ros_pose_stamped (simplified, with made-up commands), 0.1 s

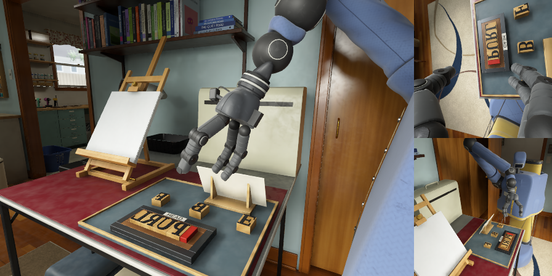R 409 238 208, 29 39 -87, 22 -92 -33, 112, tips 0 -68 177, 15 67 178, -15 67 178. Base. Camera 56 525 361, 76 -62 -20, -63 -77 0
pose: {position: {x: 0.4090, y: 0.2376, z: 0.2075}, orientation: {x: -0.964, y: -0.084, z: -0.166, w: 0.188}}
gripper: {position: 0.1122}
thumb: {thumb_x: 0.0000, thumb_y: -0.0680, thumb_z: 0.1767}
index: {index_x: 0.0152, index_y: 0.0667, index_z: 0.1783}
middle: {middle_x: -0.0152, middle_y: 0.0666, middle_z: 0.1784}
base: {forward: 0.0000, left: 0.0000, turn_left: 0.000}

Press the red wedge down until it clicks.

finished: true
